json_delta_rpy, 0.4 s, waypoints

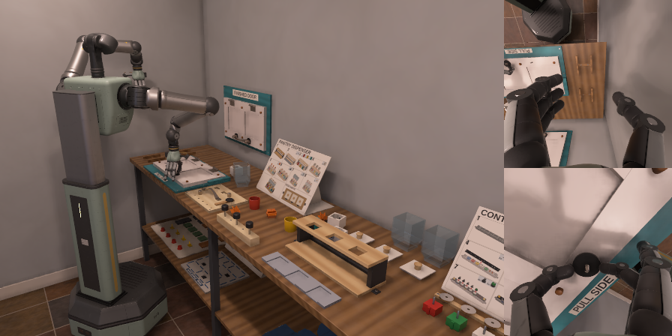R 319 -241 860, 0 -1 -100, -99 -13 0, 35, tips 0 -29 129, 23 79 145, 0 23 131, -23 87 141. L 578 191 1272, -1 0 -100, 63 77 -1, 76, tips 0 48 145, 23 -46 147, 0 -46 146, -23 -46 147. Base. Camera -1442 -1523 1619, 86 39 -32, 41 -91 0

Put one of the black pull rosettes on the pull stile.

{"right": {"position": {"x": -0.3, "y": 0.0, "z": -1.2}, "thumb": {"thumb_x": 0.0, "thumb_y": -1.0, "thumb_z": 0.0}, "index": {"index_x": 0.0, "index_y": -0.4, "index_z": 0.2}, "middle": {"middle_x": 0.0, "middle_y": 1.0, "middle_z": 0.1}, "ring": {"ring_x": 0.0, "ring_y": 1.4, "ring_z": -0.6}}, "left": {"position": {"x": 0.1, "y": 0.1, "z": -0.1}, "grip": 0.61, "thumb": {"thumb_x": 0.0, "thumb_y": 0.1, "thumb_z": -0.1}, "index": {"index_x": 0.0, "index_y": -0.3, "index_z": 0.0}, "middle": {"middle_x": 0.0, "middle_y": -0.3, "middle_z": 0.0}, "ring": {"ring_x": 0.0, "ring_y": -0.3, "ring_z": 0.0}}, "base": {"forward": -0.1, "left": 0.0, "turn_left": 0.0}}
